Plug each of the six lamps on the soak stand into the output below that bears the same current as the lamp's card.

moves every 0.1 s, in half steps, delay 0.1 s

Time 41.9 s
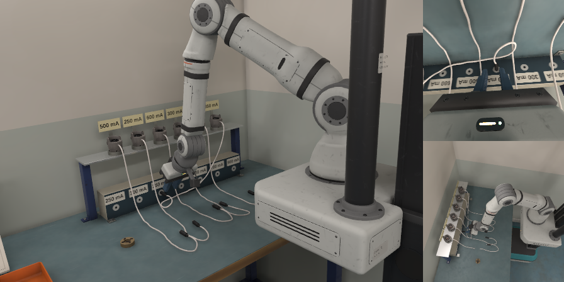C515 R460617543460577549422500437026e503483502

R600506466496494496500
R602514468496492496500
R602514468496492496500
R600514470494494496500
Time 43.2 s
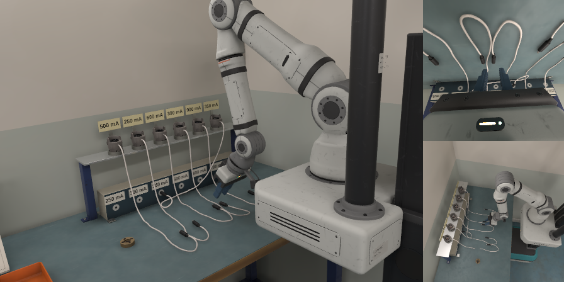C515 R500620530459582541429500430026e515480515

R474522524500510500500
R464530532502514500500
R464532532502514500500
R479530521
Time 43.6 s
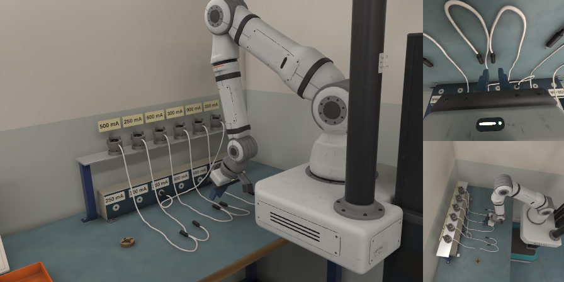C515 R495625535462581544424500435021e511484515

R491526509
R498520502
R502516498
R508510495
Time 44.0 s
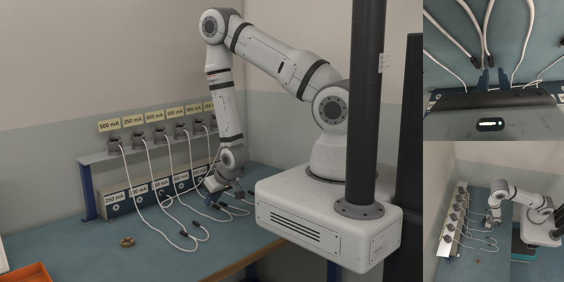C515 R492631538464581546422500437021e507491517

R514504493
R517500491
R517500489
R513502487
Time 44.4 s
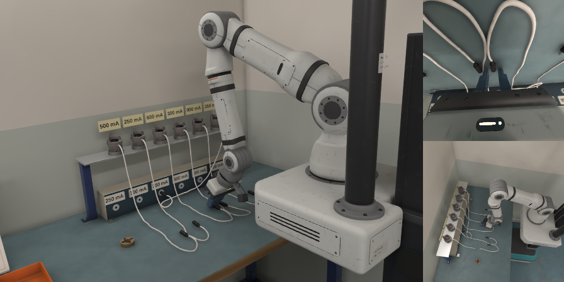C515 R494632536463581546422500437021e507492517

R511502485
R509502485
R507500486
hold
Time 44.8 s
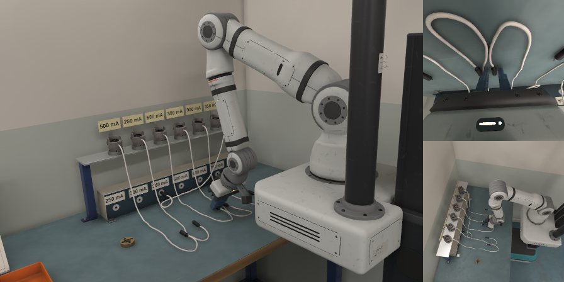C515 R496632533463581546422500437021e506493517

hold
hold
hold
R500500500500500500479
hold
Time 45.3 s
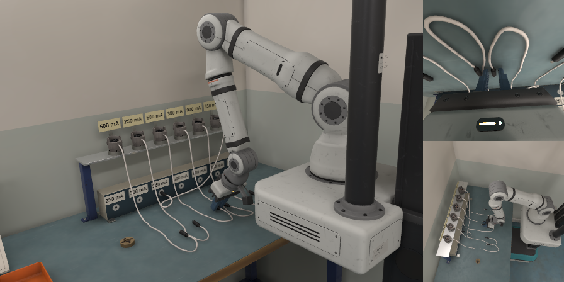C515 R497632533463581546422500437021e506493517

hold
hold
hold
hold
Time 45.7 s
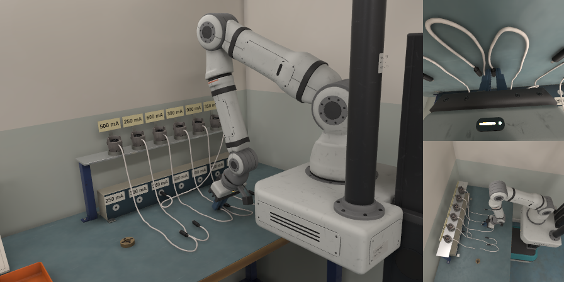C515 R497632533463581546422500437010e506493517

R500492502
R498474504
R496452508
R491426511
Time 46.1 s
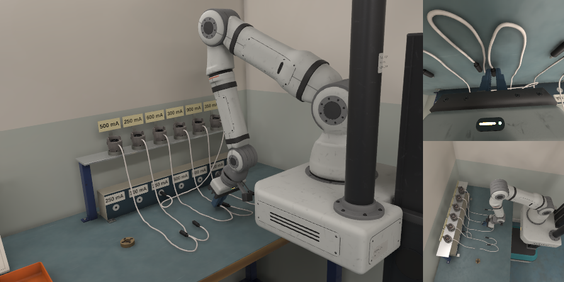C515 R496629533463581546422500437010e507490516

R489410519
R488406527
R490418535
R493444542
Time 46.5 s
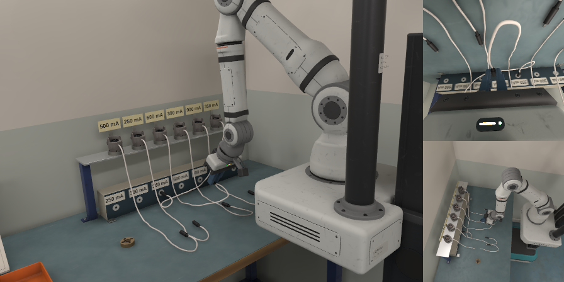C515 R494610538463581546422500437010e519471508

R495470546
R499492552502502500500
R500506556
R500516560
